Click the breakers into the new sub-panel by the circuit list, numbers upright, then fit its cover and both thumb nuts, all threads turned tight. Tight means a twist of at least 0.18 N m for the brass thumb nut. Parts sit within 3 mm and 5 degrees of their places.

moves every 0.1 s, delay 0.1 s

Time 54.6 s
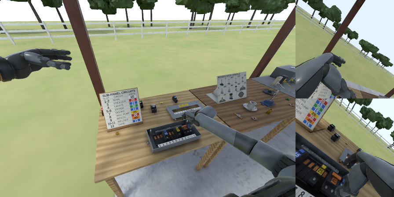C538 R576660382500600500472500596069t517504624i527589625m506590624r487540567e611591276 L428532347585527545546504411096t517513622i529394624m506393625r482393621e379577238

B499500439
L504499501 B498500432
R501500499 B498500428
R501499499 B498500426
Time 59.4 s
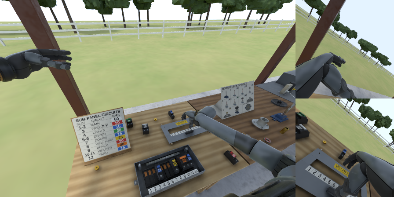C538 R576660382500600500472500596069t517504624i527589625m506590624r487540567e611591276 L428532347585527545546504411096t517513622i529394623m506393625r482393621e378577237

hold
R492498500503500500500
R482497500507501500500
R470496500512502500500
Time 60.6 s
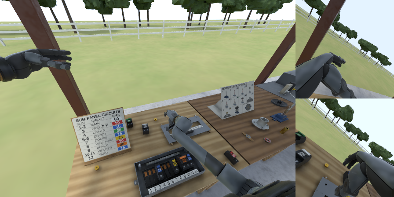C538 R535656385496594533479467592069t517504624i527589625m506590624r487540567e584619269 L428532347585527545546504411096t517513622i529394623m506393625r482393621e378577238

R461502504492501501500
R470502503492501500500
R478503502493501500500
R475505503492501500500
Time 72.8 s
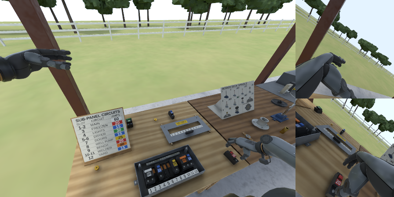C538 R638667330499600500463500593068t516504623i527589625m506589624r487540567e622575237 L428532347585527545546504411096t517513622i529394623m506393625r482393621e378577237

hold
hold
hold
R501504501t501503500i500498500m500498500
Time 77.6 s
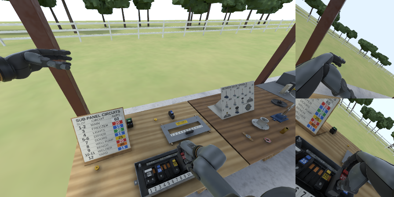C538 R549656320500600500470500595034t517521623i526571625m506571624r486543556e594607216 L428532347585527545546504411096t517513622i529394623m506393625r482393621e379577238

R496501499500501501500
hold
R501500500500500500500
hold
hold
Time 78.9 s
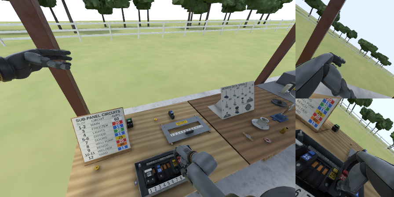C538 R547669320500600501469498595034t517521623i526571625m506571624r486543556e590609215 L428532347585527545546504411096t517513622i529394623m506393625r482393621e378577238

R501513500
R501511500
R500510499
R501512499
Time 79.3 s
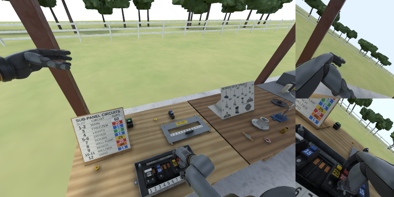C537 R547675321500600502469498595034t517520623i526571625m506571624r486543556e588611216 L428532347585527545546504411096t517513622i529394623m506393625r482393621e378577238

R502515500
R502516500
R502514500
R502509500
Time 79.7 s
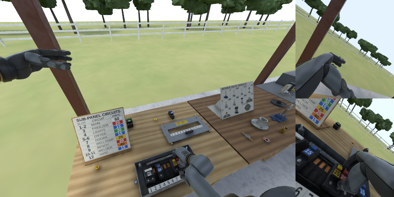C537 R547675322500600502469498595033t517520623i526571625m506571624r486543556e589611218 L428532347585527546546504411096t517513622i529394623m506393625r482393621e379578239

R502505500
R501501500
R501499500
R501497500
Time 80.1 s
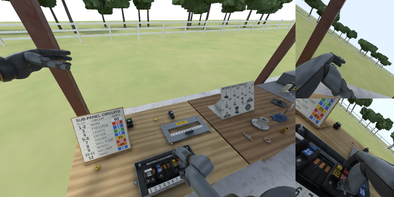C538 R547675320500600501469499595034t517520623i526571625m506571624r486543556e589611216 L428532347585527545546504411096t517513622i529394623m506393625r482393621e378577238

hold
hold
Rt502532490
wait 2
Lr500502500
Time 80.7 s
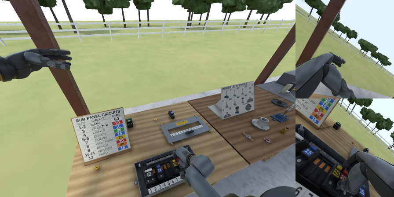C538 R547675320500600501469499595034t517520623i526571625m506571625r486543556e589610216 L428532347585527545546504411096t517513622i529394623m506393625r482393621e378577238

Lr502520501
Lr504551488
Lr505562459
Lr503544450
hold
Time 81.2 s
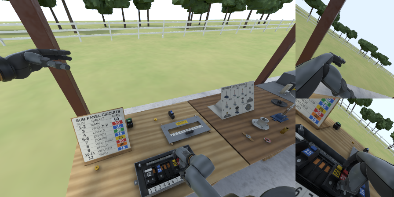C538 R547675320500600501469499595034t517520623i526571625m506571625r486543556e589611215 L428532347585527545546504411096t517513622i529394623m506393625r487454596e378577237

hold
Lr500501494
Lr500499495
L501498499500500499500
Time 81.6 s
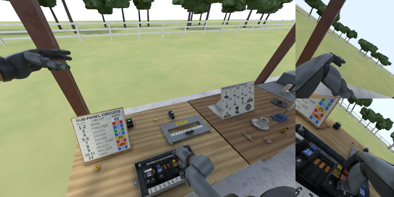C538 R547675320500600501469499595034t517520623i526571625m506571625r486543556e589611215 L428532347585527545546504411096t517513622i529394623m506393625r487461570e378577237

L503495498500501495500
L505490496499502489500e500500500
L507485495498503484500e499498498
L507480493497504478500e499498498
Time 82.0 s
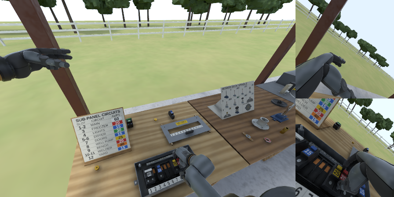C538 R547675320500600501469499595034t517520623i526571625m506571625r486543556e589610215 L430529346588518544545498411096t517513622i529394623m506393625r487460567e378577237

L507475491495505472500e500500500
L505471490493506467500e500500500
L502467490492508462500e500499500
L497465491489509458500e499499498
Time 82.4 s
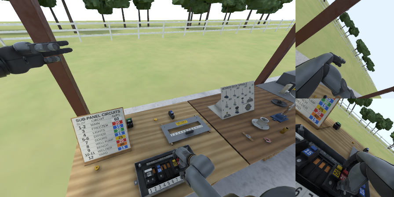C538 R547675320500600501469498595034t517521623i526571625m506571625r486543556e589611215 L432518343592487538534476409096t517513622i529394623m506393625r487460567e378577237

L491464491487511453500e500500499
L484464493484513449500e500500499
L477468497481514446500e500500499
L471472500479516443500e499500498
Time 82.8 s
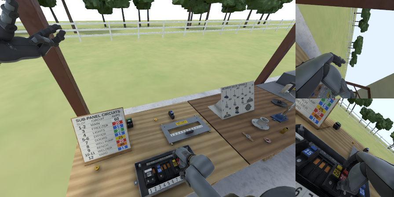C538 R547675320500600501469499595034t517521623i526571625m506571625r486543556e588611215 L426499339563431534485446417096t517513622i529394623m506393625r487460567e378576236

L466479505477518440500e499500498
L462487510475520438500e500500499
L461497515474521437500e500500499
L462507518473521437500
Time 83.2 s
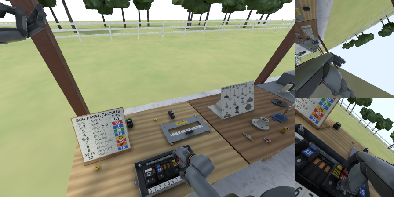C538 R547675320500600501469499595034t517521623i526571625m506571625r486543556e588611215 L408491343501416555421465449096t517513622i529394623m506393625r487460567e377576236

L465516520472522437500
L470523521473521439500
L475530522474518441500
L480539522474515444500
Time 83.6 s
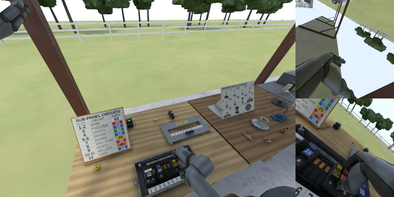C538 R547675320500600501469498595034t517521623i526571625m506571625r486543556e589610215 L392500354465466588409536478096t517513622i529394623m506393625r487460567e377574234

L485551521473513446500e500502496
L491563520471511448500e501505496
L497571518470509450500e501506496
L503574514471507453500
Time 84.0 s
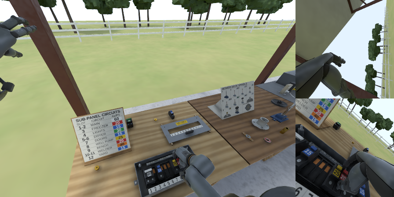C538 R547675320500600501469498595034t517521623i526571625m506571625r486543556e588611215 L387523362477523595448579468096t517513622i529394623m506393625r487460567e377575233

L509576509472506455500
L515576504472505458500
L518575500472504461500
L521571496474503465500
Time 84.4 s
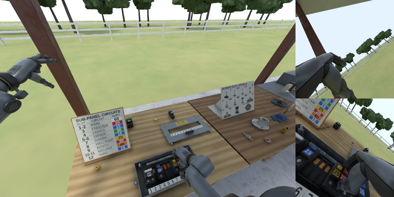C538 R547675320500600501469498595034t517521623i526571625m506571625r486543556e589610215 L393561365522566572505573431096t517513622i529394623m506393625r487460567e378581231

L522565493476502470500
L522555491479501475500
L519543491483501480500
L515530492488501485500
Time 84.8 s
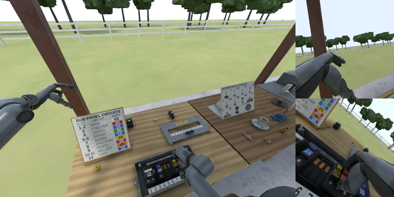C538 R547675320500600501469498595034t517520623i526571625m506571625r486543556e589610215 L404588361554570547528538412096t517513622i529394623m506393625r487460567e381587230

L509518495492500491500
L504508498
hold
hold
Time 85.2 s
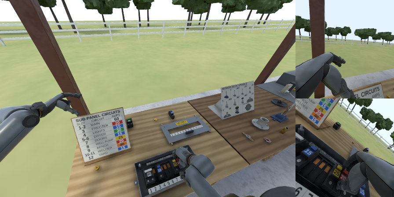C538 R547675320500600501469498595034t517521623i526571625m506571625r486543556e589610215 L407595359562567540531526409096t517513622i529394623m506393625r487460567e381588229

hold
hold
L500499499
L501498499
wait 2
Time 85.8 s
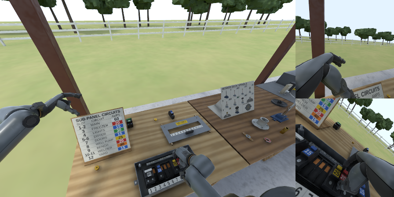C538 R547675320500600501469498595034t517521623i526571625m506571625r486543556e589611215 L407595359562568540531526409096t517513622i529394623m506393625r487460567e381588229

hold
R501499500t502521495i499489497m500489496 L492499502499501499500t500496501i500503501m500504500
R501498500t500505499i500497499m500497499 L482499505497501499500t500491502i499509501m500509500
R500489500t500499500i500501500m500501500 L471499509495500499500t500489501i499511501m500512500
R501478500t500499500i500501500m500501500 L463500511494500498500t500488501i499512500m500512500
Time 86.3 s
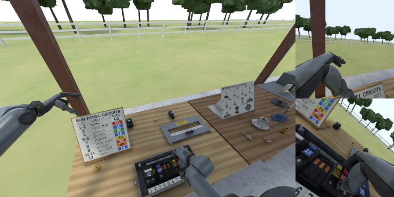C538 R547675320500600502469498595035t517520623i526571625m506571625r486543556e588611216 L404594360563568538530524408095t517509623i529398625m506397625r487460567e381586231

R504466500501500499500t500499500i500502500m500502500 L459503512493500498500t500493501i500501500m500502500
R509462500501501499500t500495500i501507500m500506500r500499504 L459508512493500498500t501474500i499511501m500511500r500500498
R520462503502503498500t500490500i501511500m500511500r500498506 L462514511494499498500t500497500i500503500m500504500r500500499
R532467505504505496500t500486500i501514500m500515500r500497507 L467519510495499499500t500485499i499509500m500509499r500500499
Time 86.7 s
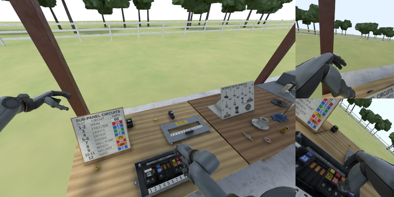C537 R551660321501600503470497595042t517517623i526576625m506576625r487542558e593606214 L385597366565569530531512406061t517488625i527411626m506410625r487460566e382582243

R540470507506506495500i501511500m500512500r500499505 L472522509495500499500t499510499i500498499m500499500r500500501
R544471507506506495500r500500504 L476523508496500499500m500498500
R545472507506506495500 L479525507497499500500
R544472507506507495500r500500502 L481526506497499500500
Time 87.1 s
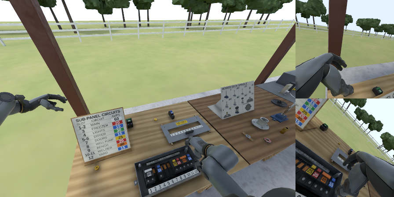C538 R568646324508599511478491597068t517504623i527589625m506589625r487540565e597600209 L373607370567570526531506405066t517493624i527411625m506411624r487460566e386580254

R543472508506507495500e508486493 L482527505497500500500
R540474508506506495500e512483495 L484525505497500500500
R526484505504504497500e508488497 L491516503
L497505501
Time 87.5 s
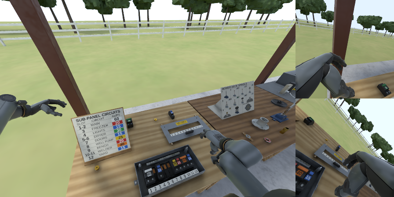C538 R586635327516597519487484598069t517504623i527589625m506589625r487540567e601593207 L367618371567570523531501405068t516496624i527411625m506411624r487460567e392576265

hold
R499499499
hold
hold
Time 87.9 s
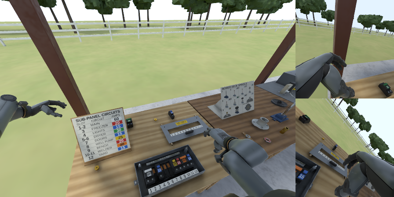C537 R587635327517597519487483598069t517504623i527589625m506589625r487540567e601594207 L366618372567571523531501405068t516496624i527411625m506411624r487460567e392575265

L500501501
hold
hold
hold
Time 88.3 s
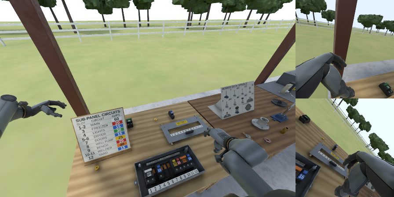C538 R587635327517597519487483598069t517504623i527589625m506589625r487540567e601594207 L366618372567571523531501405068t516496624i527411625m506411624r487460567e392575265

R515490502502502498500 L495505502
R531480505504503497500 L495507502499500499500
R528483506503503497500 L501505501
R514493503 Le503502500
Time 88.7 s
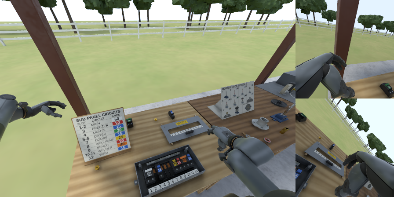C538 R595629329520596522490480597069t517504623i527589625m506589625r487540567e602591207 L365620372568570523531500405068t516496624i527411625m506411624r487460567e396569272

hold
hold
hold
hold
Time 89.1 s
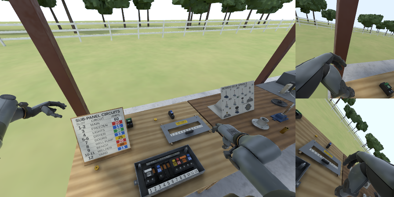C537 R597628329521595522490480597069t517504623i527589625m506589625r487540567e603591207 L365620372567570522531500405068t516496624i527411625m506411624r487460567e396570272

hold
R502501501 L502500501
R501501500
Le499504496
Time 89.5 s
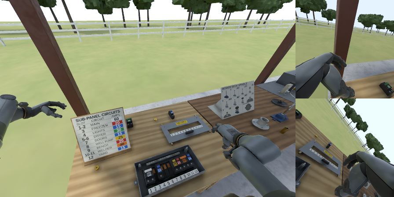C538 R597628329521595522490480597069t517504623i527589625m506589625r487540567e602591207 L365620372567570522531500405068t516496624i527411625m506411624r487460567e396570272

hold
hold
L500499500
L502500501501500501500
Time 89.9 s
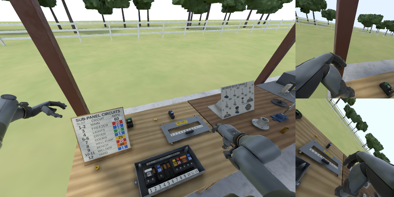C538 R597628329521595522490480597069t517504623i527589625m506589625r487540567e603591207 L365620372567570522531500405068t516496624i527411625m506411624r487460567e396571271

L504502503504501502500
L505504503507502503500e501516492
L503502502510501505500e499525487
L499500499511500506500e499530481
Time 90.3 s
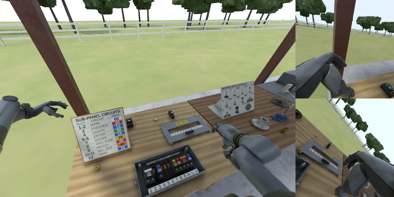C538 R597629329521595522490480597069t517504623i527589625m506589625r487540567e602591207 L367621373565571526529508405069t516496624i527411625m506411624r487460567e395579267

L494496496511499506500
L492494495509498505500e501521484
L494496495506498503500e501514490
L498499498e501507496
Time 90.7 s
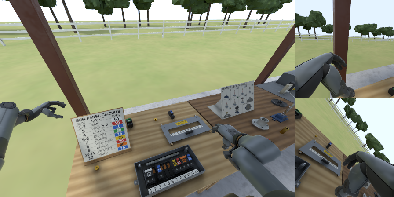C538 R597629329521595522490480597069t517504623i527589625m506589625r487540567e602591207 L364620373559572537529523407069t516496624i527411625m506411624r487460567e394587261

Le500501499
hold
hold
R507496501 L500501500496500498500
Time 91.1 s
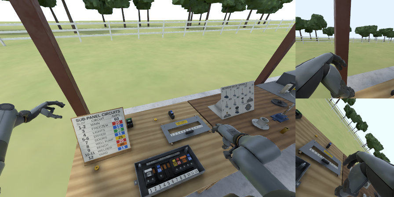C538 R597628329521595522490480597069t517504623i527589625m506589625r487540567e602591207 L364620372558571539530526408069t516496624i527411625m506411624r487460567e394588260

R516490502501501500500 L500502500492500496500
R526484505 L500503502490500495500
R534479507501501499500e509490503 L500504502488500494500
R540476508502501499500e502503506 L501504502489500494500
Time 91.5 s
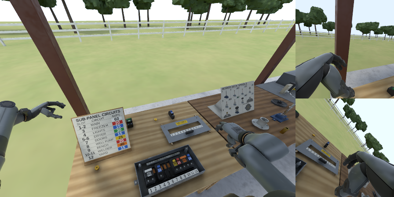C537 R605623331522595522491479597069t517504623i527589625m506589625r487540567e606587208 L364621372563572530531513406069t516496624i527411625m506411624r487460567e395580267

R542475508502502499500e500509509 L501502501493500497500e505466520
R542474508e503510514
R542473507501501499500e508502515
R540474506
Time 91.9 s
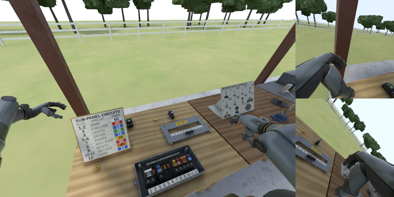C538 R621614334523594524493477597069t517504623i527589625m506589625r487540567e606590211 L364622372566571524532503405069t516496624i527411625m506411624r487460567e396571272

R537476506 L500500499
R529482506e508498513
R520487504e502509513 L500500500
R510493502e500509508 Le501494504
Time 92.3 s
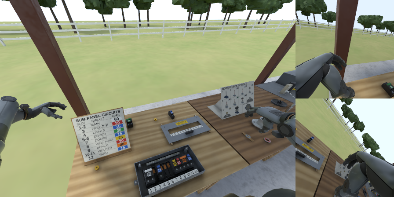C538 R638604337523594524493477597069t517504623i527589625m506589625r487540567e611588219 L364622372566572524532503405069t516496624i527411625m506411624r487460567e395573271

Le501493505
hold
hold
hold
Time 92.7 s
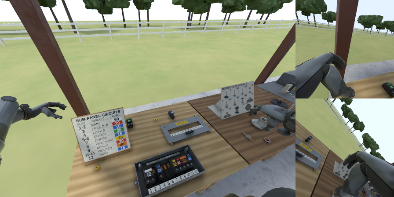C538 R640603337524594524493477597069t517504623i527589625m506589625r487540567e611589219 L364622372566571524532503405069t516496624i527411625m506411624r487460567e396571272

hold
hold
R500500499
hold
hold
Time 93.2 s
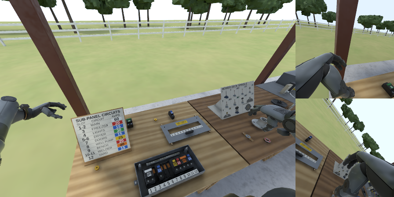C538 R640603337524594524493477597069t517504623i527589625m506589625r487540567e611589219 L364622372566571524532503405069t516496624i527411625m506411624r487460567e396572272

hold
hold
R500503500e500504500 L500503500e501501502
R500507500e500509500 L500507500e501506502
R500513500e500514500 L500513500e500513501
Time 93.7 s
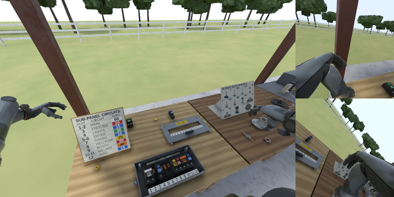C538 R640603337524594524493477597069t517504623i527589625m506589625r487540567e611589219 L364622372566571524532503405069t516496624i527411625m506411624r487460567e396571272

R500518500e500517499 L500518500e500517500
R500522500e499520499 L500523500e501518501
R500524500e499522499 L500525500e501519502
R500524500e499523499 L500524500e501522501
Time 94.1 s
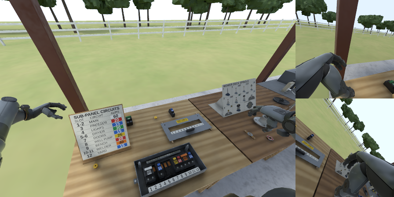C538 R639604337524594524493477597069t517504623i527589625m506589625r487540567e611589219 L364623372565572525532503405069t516496624i527411625m506411624r487460567e397571273

R500523500e499523500 L500523500e500523500
R500521500e500522500 L500522500e500523500
R500522500e500522500 L500523500e500523500
R500522500e500522500 L500522500e500522500
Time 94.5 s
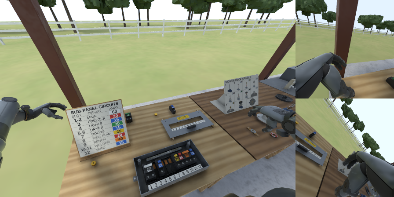C538 R639604337524594524493477597069t517504623i527589625m506589625r487540567e611589219 L364623372565572524532503405069t516496624i527411625m506411624r487460567e397571273

R500522500e499523500 L500522500e500522500
R500522500e499522500 L499521500e500522500
R500522500e500522500 L500522500e500523500
R500523500e499523500 L500523500e500523500
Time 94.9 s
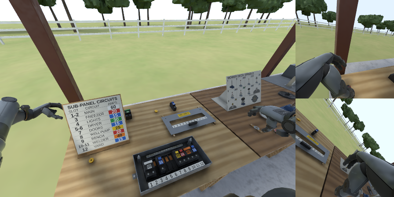C538 R639604337524594524493477597069t517504623i527589625m506589625r487540567e611589219 L364623372565572524532503405069t516496624i527411625m506411624r487460567e397571273

R500523500e499523500 L500524500e500523500
R500522500e500522500 L499522500e500523500
R500522500e500522499 L499522500e500523500
R500522499e499523499 L500522500e500523500
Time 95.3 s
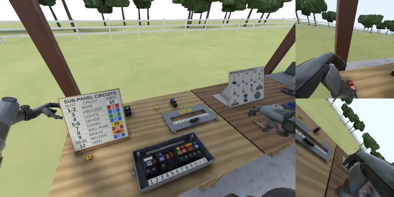C538 R639604337524594524493477597069t517504623i527589625m506589625r487540567e611589219 L364623372565572524532503405069t516496624i527411625m506411624r487460567e397571273

R500522499e499523500 L500523500e500523500
R500521500e500522500 L500521500e500522500
R500518500e501521501 L500518500e499521499
R500514500e501517501 L500513500e498519498
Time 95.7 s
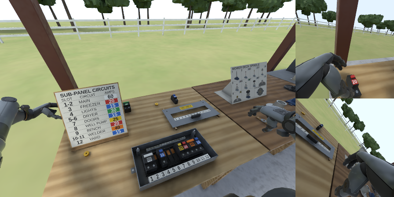C538 R639604337524594524493477597069t517504623i527589625m506589625r487540567e611588219 L364623372566571524532503405069t516496624i527411625m506411624r487460567e397570273

R500508500e501510500 L500508500e499512499
R500503500e501504500 Le500504500
Re500501499
Le499501500
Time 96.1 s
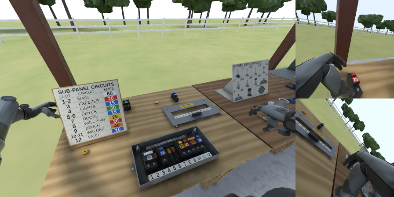C538 R640603337524594524493477597069t517504623i527589625m506589625r487540567e611589219 L364622372566571524532503405069t516496624i527411625m506411624r487460567e396572271

hold
L500500500
Lt500504500i500496500m500496500
L500501499500500499500t500509500i501491500m500491500
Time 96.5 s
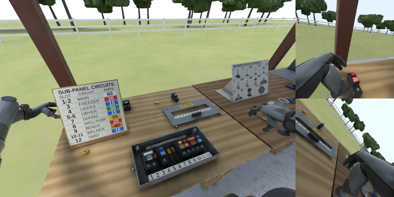C538 R640603337524594524493477597069t517504623i527589625m506589625r487540567e611589219 L364622372566571524532503405070t516496624i528410625m506410624r487460567e396572272

L501503499t500514499i501487500m500486500
L502504500499500499500
L503504500
L504505500499501499500i500499500
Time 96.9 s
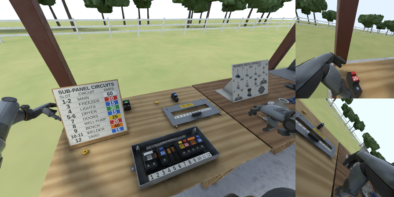C538 R640603337524594524493477597069t517504623i527589625m506589625r487540567e611589219 L364623372566571524532502405096t516510623i529397624m506397625r487460567e397571272

L505507499e499507497
L506508501499500499500e499511495
L506510501e500512496
L508510502e500512496
